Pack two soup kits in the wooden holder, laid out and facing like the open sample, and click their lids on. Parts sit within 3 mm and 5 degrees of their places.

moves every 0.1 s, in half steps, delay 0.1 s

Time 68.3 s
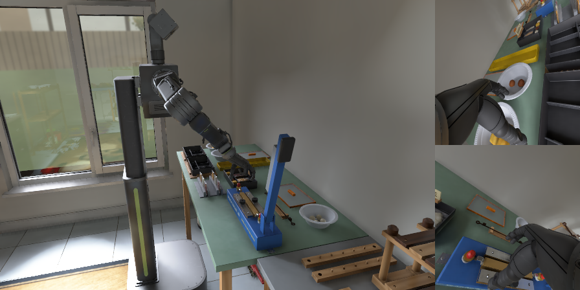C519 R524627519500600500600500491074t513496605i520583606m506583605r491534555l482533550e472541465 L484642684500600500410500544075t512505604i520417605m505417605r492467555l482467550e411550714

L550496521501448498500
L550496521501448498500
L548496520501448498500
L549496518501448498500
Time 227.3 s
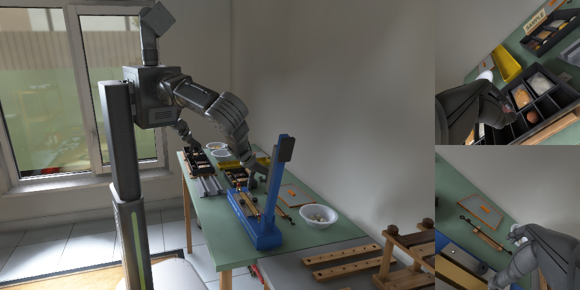C519 R540627500500600500598500517074t513496605i520583606m506583605r491534555l482533550e505541435 L465642626493600497406492468001t513471604i513451605m505463562r492466555l482467550e391563657

L501494515504500487500
L499498508
hold
hold
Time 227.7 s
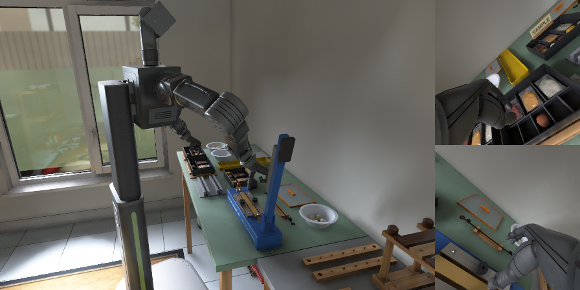C519 R540627500500600500598500517074t513496605i520583606m506583605r491534555l482533550e505541435 L466641629500600500405500468001t513471604i513451605m505463562r492466555l482467550e388561658

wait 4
L499502497500504500500t500506500i499494500
L499502497500510500500t500511500i499489500
L499504497500520500500t500511500i499489500
L497506497500528500500
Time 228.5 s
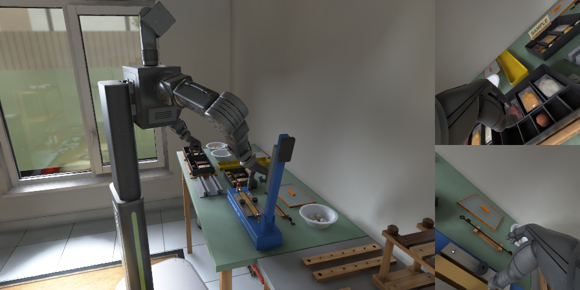C519 R540627500500600500598500517074t513496605i520583606m506583605r491534555l482533550e505541435 L466641629500600500404500470012t513478604i513444605m505463562r492466555l482467550e388561658

L496508494500536500500
L496508492500542500500
L496508492500546500500
L496508492500550500500
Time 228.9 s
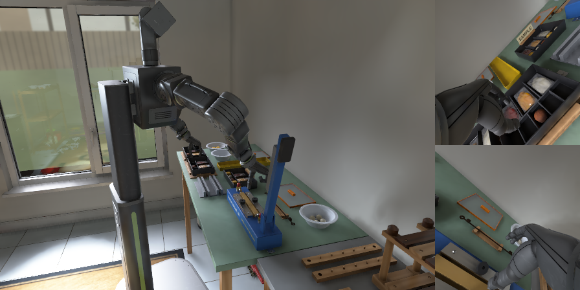C519 R540627500500600500598500517074t513496605i520583606m506583605r491534555l482533550e505541435 L466642628500600500400500490019t513483604i512439605m505463562r492466555l482467550e388559658

L494508492500550500500
L495508490500550500500
L496508492500550500500e523476514
L497508491500552500500e530470518
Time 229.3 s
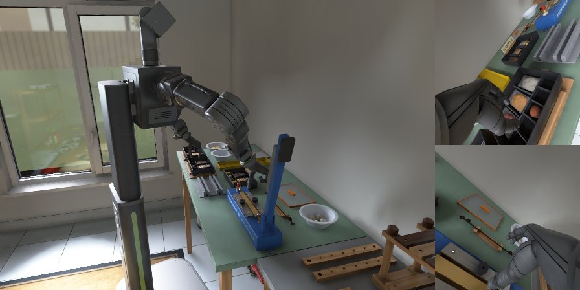C519 R540627500500600500598500517074t513496605i520583606m506583605r491534555l482533550e505541435 L465643626500600500402500518019t512483604i512439605m505463562r492466555l482467550e389556659

L497508491500552500500
L495508490498552499500
L495508490498552499500
L497508491498550499500
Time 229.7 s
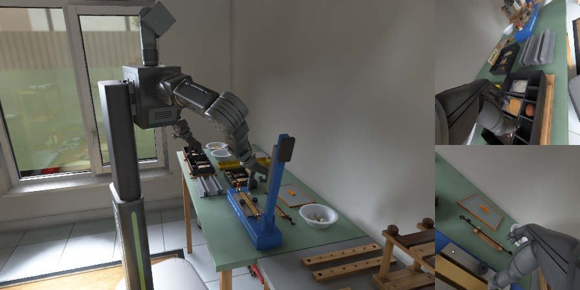C519 R540627500500600500598500517074t513496605i520583606m506583605r491534555l482533550e505541435 L465644625500600500411500545019t513483604i512439605m505463562r492466555l482467550e395552662

L498508493500542500500
L497508495502534501500
L496510499504526501500e567462508
L496512499504522501500e504504499
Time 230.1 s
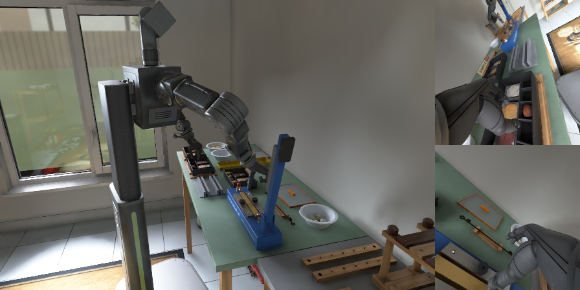C519 R540627500500600500598500517074t513496605i520583606m506583605r491534555l482533550e505541435 L465645624500600499424501565019t513483604i512439605m505463562r492466555l482467550e408545665

L494510498502526501500e466532493
L492512493499534502500e461540491
L492518493498538499500e480536491
L496530492496532499500e501534492
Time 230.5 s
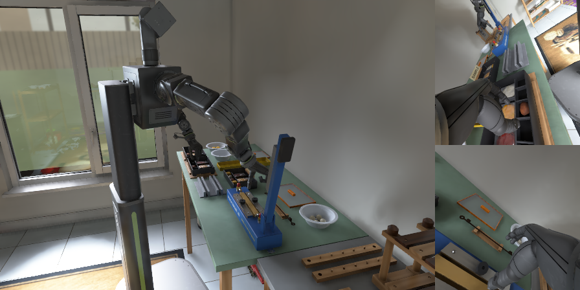C519 R540627500500600500598500517074t513496605i520583606m506583605r491534555l482533550e505541435 L464646623499600501434499575019t512483604i512439605m505463562r492466555l482467550e408548665

L499540496498522499500
L499540497
L496532499
L494518500
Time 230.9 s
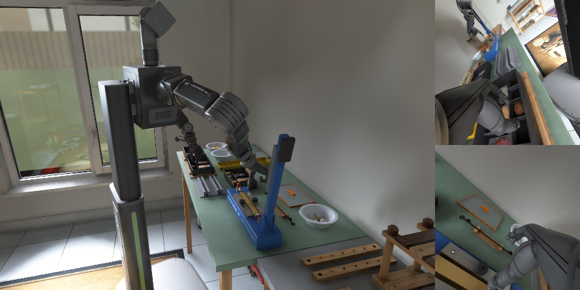C519 R540628500500600500598500517074t513496605i520583606m506583605r491534555l482533550e505541435 L464652623499600500444500583019t512483604i512439605m505463562r492466555l482467550e408553663

L493508502
L493504502
hold
L494504500
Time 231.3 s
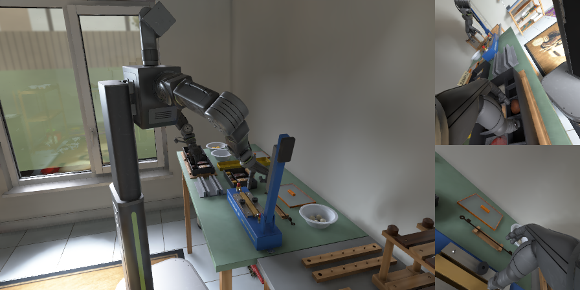C519 R540627500500600500598500517074t513496605i520583606m506583605r491534555l482533550e505541435 L463653623500600500444500583019t512483604i512439605m505463562r492466555l482467550e408555663

L496502501
L496502501
L497500501
L500500500
L502488501
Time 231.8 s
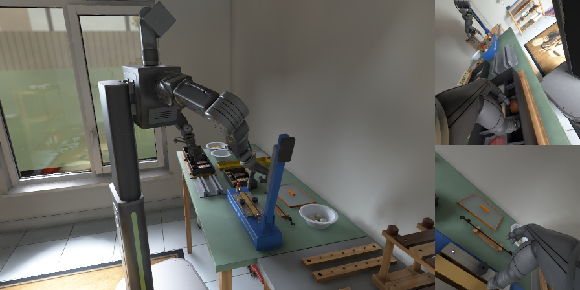C519 R540627500500600500598500517074t513496605i520583606m506583605r491534555l482533550e505541435 L463653623500600500444500583019t512483604i512439605m505463562r492466555l482467550e408555663

L500472500
L508454503
L518442508
L526444511
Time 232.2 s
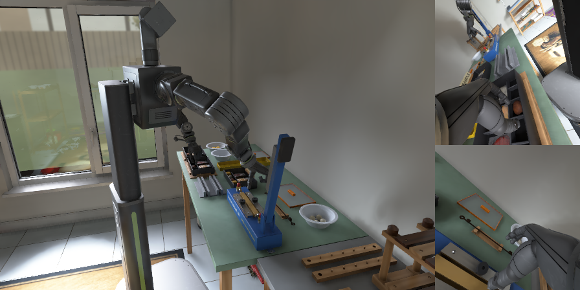C519 R540627500500600500598500517074t513496605i520583606m506583605r491534555l482533550e505541435 L463650623500600500444500583019t513483604i512439605m505463562r492466555l482467550e407552664

L529454514
L524470510
hold
hold
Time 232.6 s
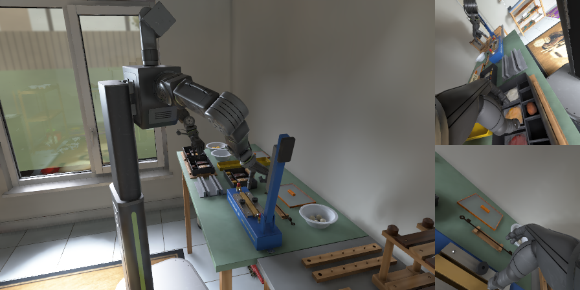C519 R540627500500600500598500517074t513496605i520583606m506583605r491534555l482533550e505541435 L468641625500600500444499583019t513483604i512439605m505463562r492466555l482467550e406548665

hold
hold
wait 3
L498502499500496500500e501490503
L500502500500490500500e501488503
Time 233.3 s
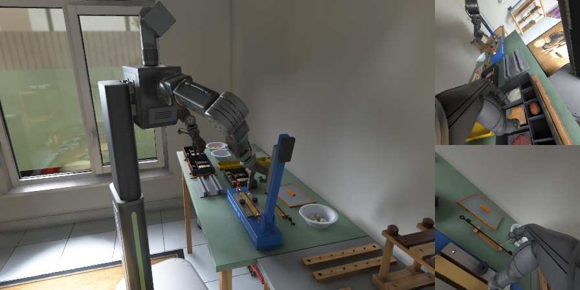C519 R540627500500600500598500517074t513496605i520583606m506583605r491534555l482533550e505541435 L469641625500600500444500583019t512483604i512439605m505463562r492466555l482467550e407548665

L502502501501480498500
L502502501501470498500
L502502501500462500500e489492501
L503502499500456500500e479498499
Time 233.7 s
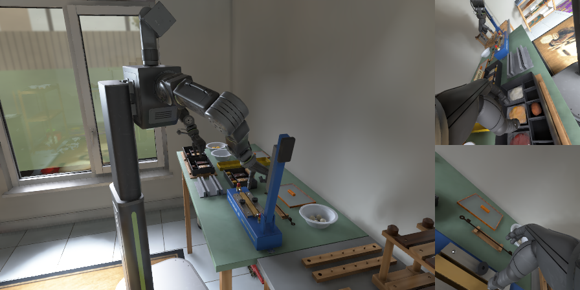C519 R540627500500600500598500517074t513496605i520583606m506583605r491534555l482533550e505541435 L469641625500600501435500576019t512483604i512439605m505463562r492466555l482467550e407547665

L505502497498454499500
L505502497498452499500
L505502497499452497500
L504502499501450498500
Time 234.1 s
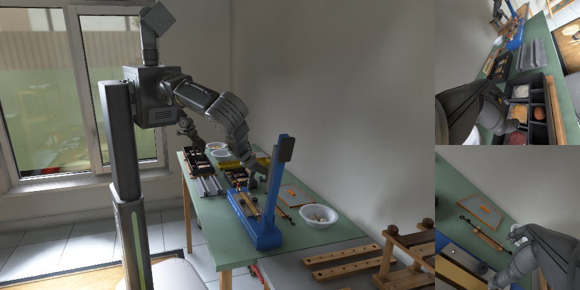C519 R540627500500600500598500517074t513496605i520583606m506583605r491534555l482533550e505541435 L470641625499600500418500557019t512483604i512439605m505463562r492466555l482467550e404548664

L504500501501450498500
L506500502501450498500
L506500502501450498500
L506502500501450498500
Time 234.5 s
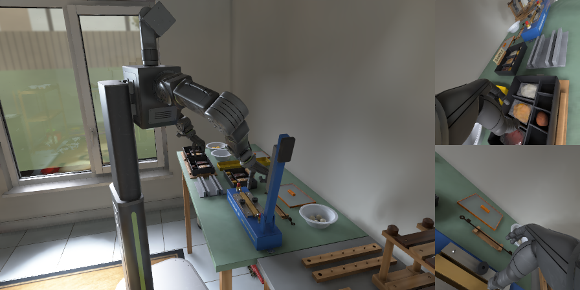C519 R540627500500600500598500517074t513496605i520583606m506583605r491534555l482533550e505541435 L471641625500600500406500533019t512483604i512439605m505463562r492466555l482467550e396554662

L506502500501450498500
L504502499500450500500
L504502499500450500500
L504500499501452498500
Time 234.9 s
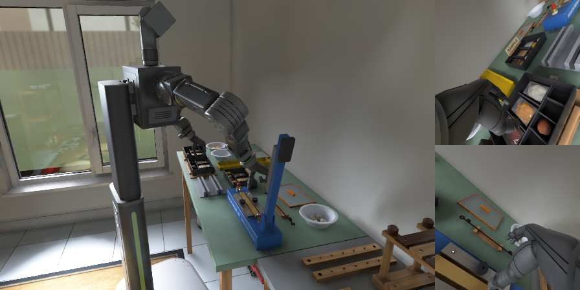C519 R540627500500600500598500517074t513496605i520583606m506583605r491534555l482533550e505541435 L472641625500600500400500506019t512483604i512439605m505463562r492466555l482467550e393559659

L504500499501456498500
L504502499501462498500
L503502499500470500500
L501502498500478500500
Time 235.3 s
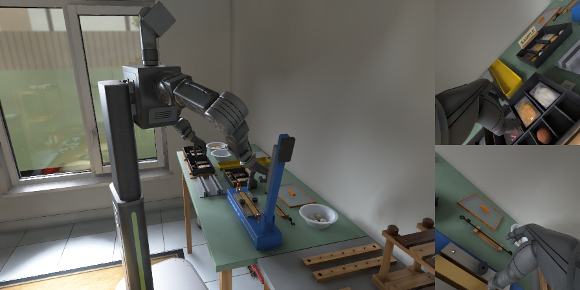C519 R540627500500600500598500517074t513496605i520583606m506583605r491534555l482533550e505541435 L473641625500600500402500482019t513483604i512439605m505463562r492466555l482467550e392564657

hold
hold
hold
hold
hold
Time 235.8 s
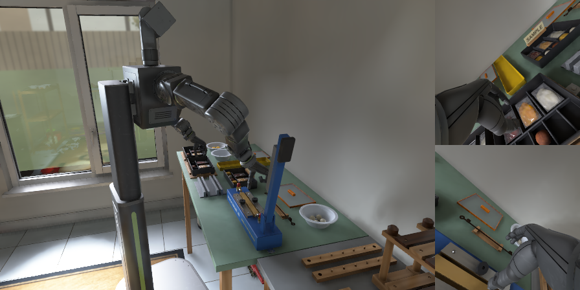C519 R540627500500600500598500517074t513496605i520583606m506583605r491534555l482533550e505541435 L473641625500600500403500475019t513483604i512439605m505463562r492466555l482467550e392566656

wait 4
L502502513500494500500t500504500i500496500
L504504531500490500500
L510504558500482500500
L513506580500476500500
L516506602500470500500e504478512
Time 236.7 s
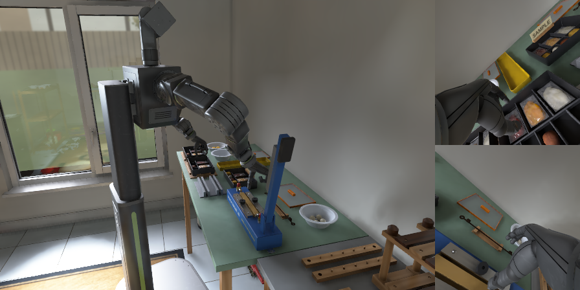C519 R540627500500600500598500517074t513496605i520583606m506583605r491534555l482533550e505541435 L474641630500600499405500469024t512486604i512435605m505463562r492466555l482467550e392565657

L519508620502466501500e506478513
L522506630503462499500e513482511
L523506634503460499500
L522506636501460498500
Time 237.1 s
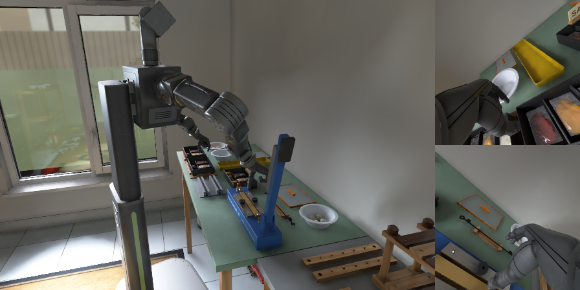C519 R540627500500600500598500517074t513496605i520583606m506583605r491534555l482533550e505541435 L477642649500600500412500452025t512486604i512435605m505463562r492466555l482467550e394562658

L523508634500460500500
L523506634500460500500
L523506634502460501500
L523506634502460501500
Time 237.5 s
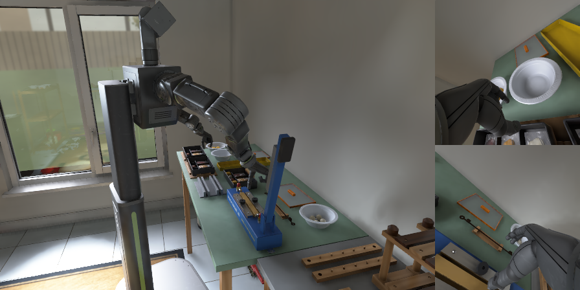C519 R540627500500600500598500517074t513496605i520583606m506583605r491534555l482533550e505541435 L481643671500600499425500434025t512486604i512435605m505463562r492466555l482467550e397562659

L522506632502462501500
L521506621503464499500
L518506605503468499500
L513506580503476499500
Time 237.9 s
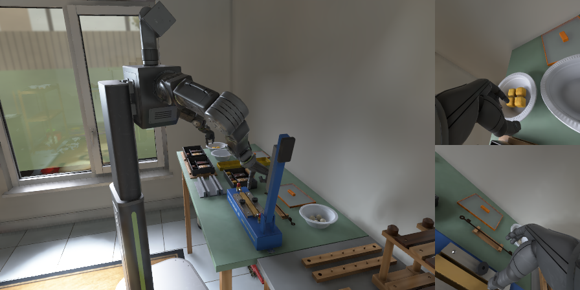C519 R540627500500600500598500517074t513496605i520583606m506583605r491534555l482533550e505541435 L485644692500600500440500420025t512486604i512435605m505463562r492466555l482467550e405565659

L508504558502482501500
L504502533
hold
hold
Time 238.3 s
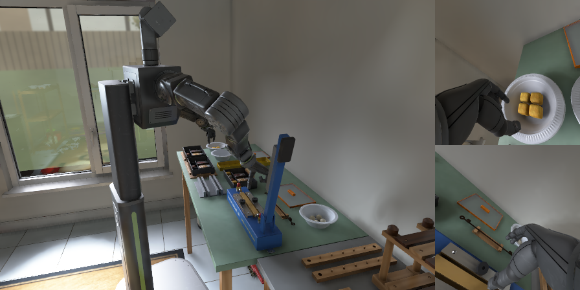C519 R540627500500600500598500517074t513496605i520583606m506583605r491534555l482533550e505541435 L487644701500600500448500414025t512486604i512435605m505463562r492466555l482467550e411567658

hold
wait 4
L504510501
L509520505
L518534508500498500500
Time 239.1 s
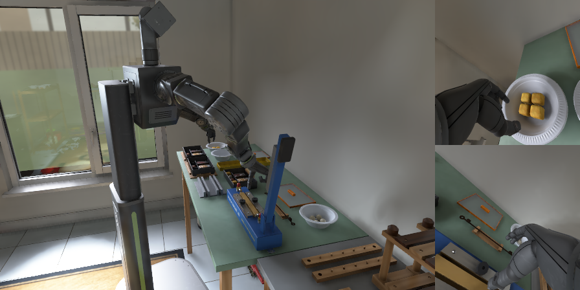C519 R540627500500600500598500517074t513496605i520583606m506583605r491534555l482533550e505541435 L487644701500600500449500414025t512486604i512435605m505463562r492466555l482467550e411567658

L522544509e546518488
L519550506
L511550504
L504542501
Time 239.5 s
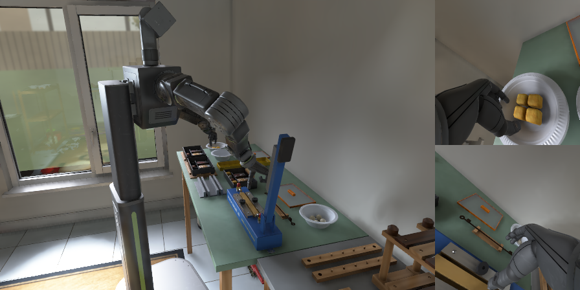C519 R540628500500600500598500517074t513496605i520583606m506583605r491534555l482533550e505541435 L490650703500600500449500414025t512486604i512435605m505463562r492466555l482467550e418570656

L500534500
hold
L498512499
hold
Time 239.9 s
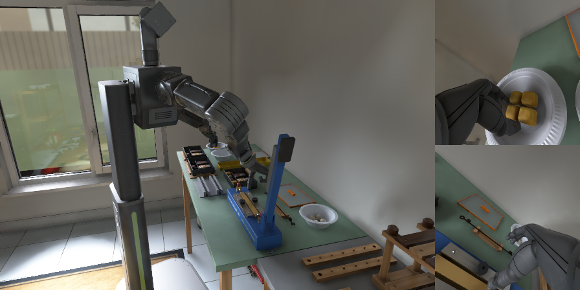C519 R540627500500600500598500517074t513496605i520583606m506583605r491534555l482533550e505541435 L491656703500600500449500414025t512486604i512435605m505463562r492466555l482467550e422573653

L498502499
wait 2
Lt500494500i500506500
Li500510500
Li500505500
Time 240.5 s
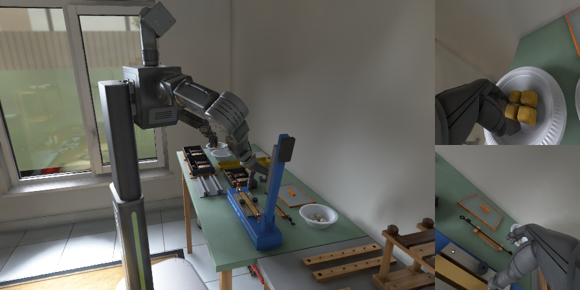C519 R540627500500600500598500517074t513496605i520583606m506583605r491534555l482533550e505541435 L491656703500600500449500414023t512486604i512436605m505463562r492466555l482467550e422574653

Lt500496500i500506500
Ll500500499
Li501505499m500500498r500500498l500500498
Lt501495499i501507498m500500497
Lt501494499r500500497l501500498
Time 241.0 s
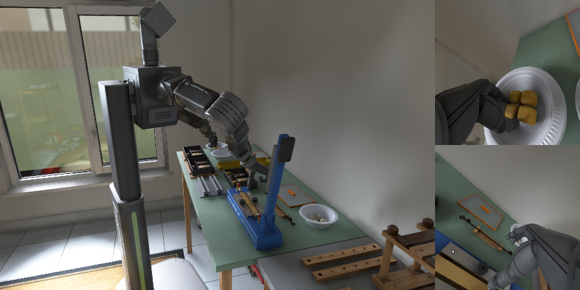C519 R540627500500600500598500517074t513496605i520583606m506583605r491534555l482533550e505541435 L491656703500600500449500414016t512482605i512442606m505463562r492466555l482467549e422574653

Li500505499m500500498l501499498
hold
hold
L498486499
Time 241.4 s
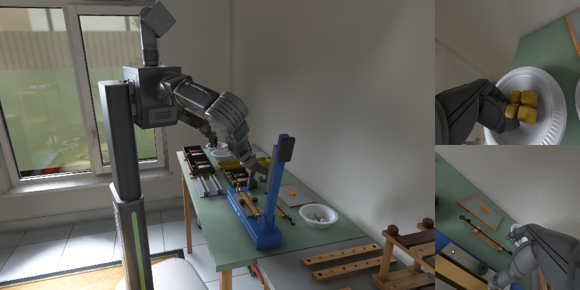C519 R540627500500600500598500517074t513496605i520583606m506583605r491534555l482533550e505541435 L491656703500600500449500414015t513481605i512443605m505463559r492466552l482467547e422574653

L498466499
L492440493
L480420483
L457416458
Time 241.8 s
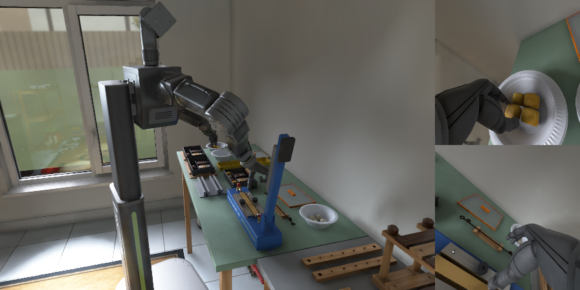C519 R540627500500600500598500517074t513496605i520583606m506583605r491534555l482533550e505541435 L491652703500600500449500414015t513481605i512443605m505463559r492466552l482466547e419571655

L435422436498498499500
L415444415
L404464403498498499500e394438513
L398484396
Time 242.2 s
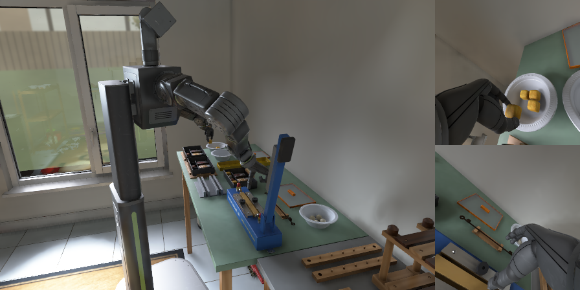C519 R540627500500600500598500517074t513496605i520583606m506583605r491534555l482533550e505541435 L483639695500600501450501413015t513481605i512443605m505463559r492466552l482466547e404563660

L396494394500498500500
L394502393
L398504396497498501500
L405512405497498501500
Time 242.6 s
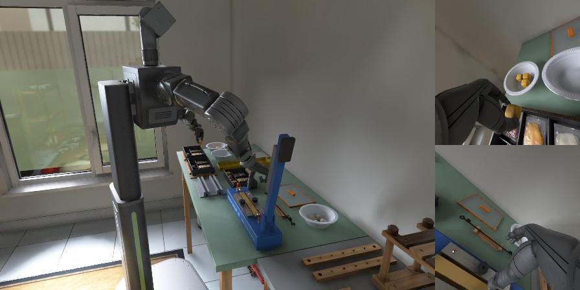C519 R540627500500600500598500517074t513496605i520583606m506583605r491534555l482533550e505541435 L467637678501600501451501413015t513480605i512443605m505463559r492466552l482466547e390555660

L420520418
L443530443
L467536466
L484530484
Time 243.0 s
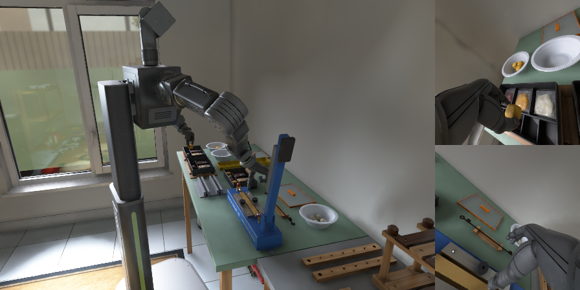C519 R540627500500600500598500517074t513496605i520583606m506583605r491534555l482533550e505541435 L453639665500600501452501412015t513480605i512443605m505463559r492466552l482466547e383552659

Lt499495499r500499499
hold
hold
hold
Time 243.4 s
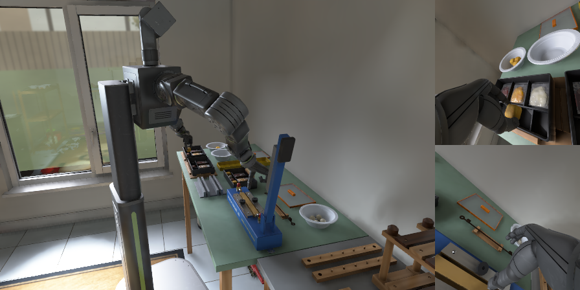C519 R540627500500600500598500517074t513496605i520583606m506583605r491534555l482533550e505541435 L451643663500600500452500412014t512480604i512443605m505463559r492465552l482466547e383553658

hold
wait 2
L500514500500498500500
L501526498
L499534497
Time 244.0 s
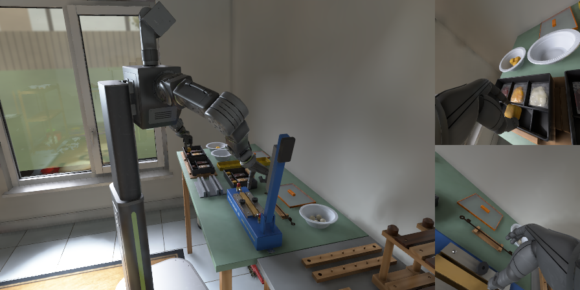C519 R540627500500600500598500517074t513496605i520583606m506583605r491534555l482533550e505541435 L452643663500600500452500412014t512480604i512443605m505463559r492465551l482466547e383553658

L499532497
L498524499
Lt502496499
hold
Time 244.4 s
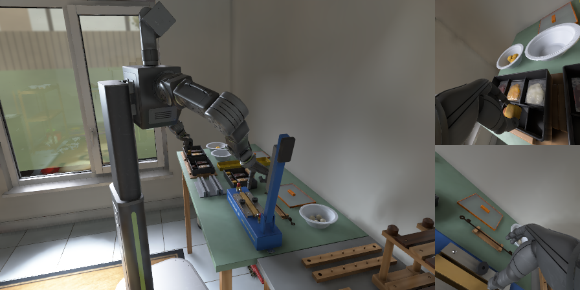C519 R540627500500600500598500517074t513496605i520583606m506583605r491534555l482533550e505541435 L452648663500600500452500412014t512480604i512443605m505463559r492465551l482466547e384557658

hold
hold
Lt500498500i501502500
Lt499500500i500500501
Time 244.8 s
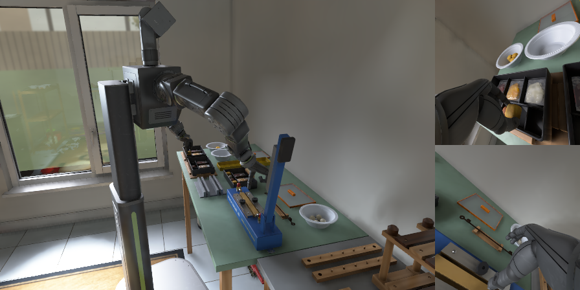C519 R540627500500600500598500517074t513496605i520583606m506583605r491534555l482533550e505541435 L452648663500600500452500412014t513480604i512443605m505463559r492465551l482466547e384557657

Lt500501500i500499500
Lt500502500i500498500
Lt500502500i500498499
Lt500503500i500497500
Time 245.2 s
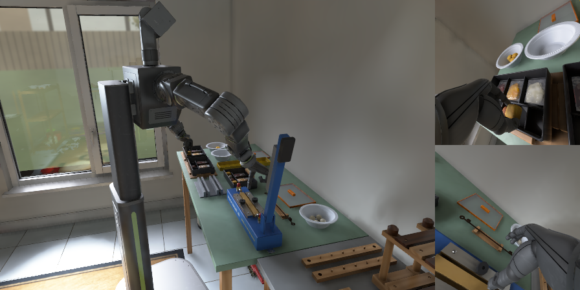C519 R540627500500600500598500517074t513496605i520583606m506583605r491534555l482533550e505541435 L452648663500600500452500412017t513482604i513442606m505463559r492465551l482466547e384557657

Li500496500m500500501r500500501l500500501
Lm500500502r500500502
Lm500500503
Ll500500501
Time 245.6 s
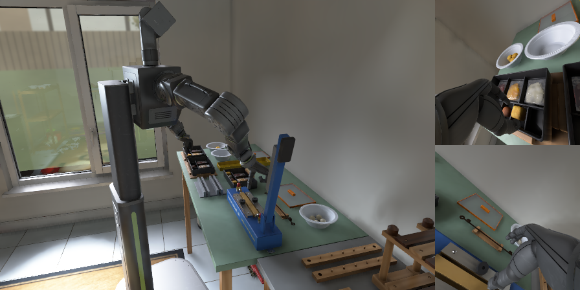C519 R540627500500600500598500517074t513496605i520583606m506583605r491534555l482533550e505541435 L452648663500600500452500412021t513484604i513437606m505463560r492465553l482466548e384557657

Lr500501501
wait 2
Ll500501501
L498496499
L499484504
L497474514
L497466533r500500501
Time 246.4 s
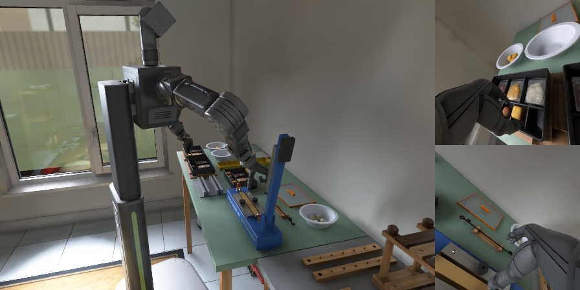C519 R540627500500600500598500517074t513496605i520583606m506583605r491534555l482533550e505541435 L452648663500600500452500412022t513485604i513437606m505463561r492466554l482467549e384557658

L496466543l500500501
L498470544m500500501
L497478533
hold
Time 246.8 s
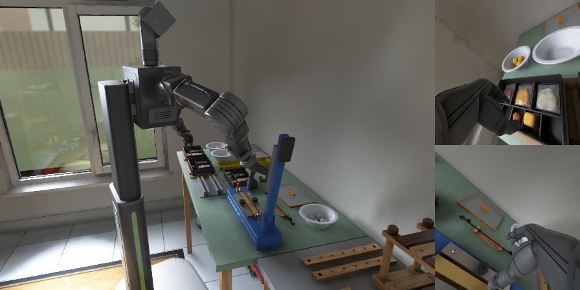C519 R540627500500600500598500517074t513496605i520583606m506583605r491534555l482533550e505541435 L451642669500600500453500412022t513485604i513437606m505463562r492466555l482467550e382552659

hold
hold
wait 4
L500504500501496498500
L502506501499490496500
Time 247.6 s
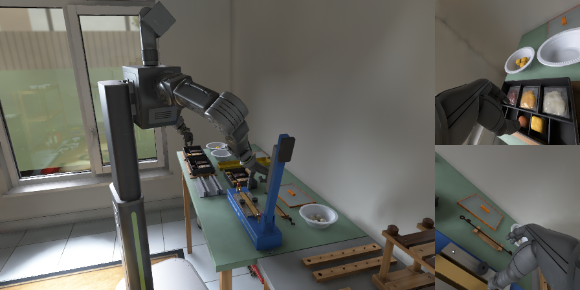C519 R540627500500600500598500517074t513496605i520583606m506583605r491534555l482533550e505541435 L451640671500600500453500412022t513485604i513437606m505463562r492466555l482467550e382550659

L504508501499482491500
L506510502497476489500
L506512502497470484500
L508514503497464482500
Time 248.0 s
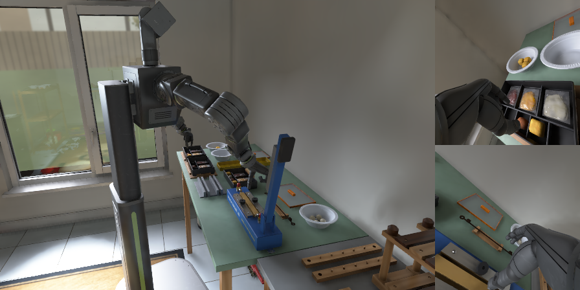C519 R540627500500600500598500517074t513496605i520583606m506583605r491534555l482533550e505541435 L452641671504600499459501409022t513485604i513437606m505463562r492466555l482467550e382552659

L510516501496458480500
L512518502496456480500
L510522501494456479500e516524497
L508526501496460482500
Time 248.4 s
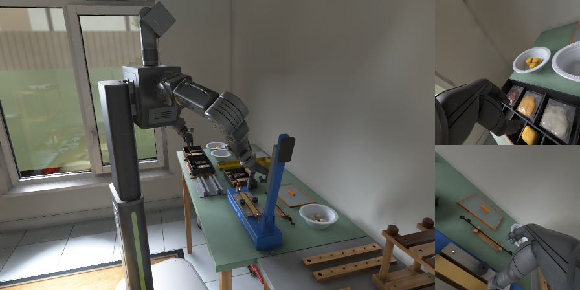C519 R540627500500600500598500517074t513496605i520583606m506583605r491534555l482533550e505541435 L454643672514599499480502402022t513485604i513437606m505463562r492466555l482467550e384556658

L508534501497468484500
L506542500497476489500
L503544499
L500538500
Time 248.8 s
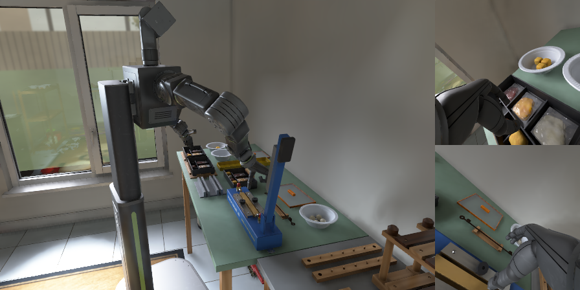C519 R540627500500600500598500517074t513496605i520583606m506583605r491534555l482533550e505541435 L456648672523597500500501400022t513485604i513437606m505463562r492466555l482467550e387561657

L496526501
L494514498
L492506497
L493502496
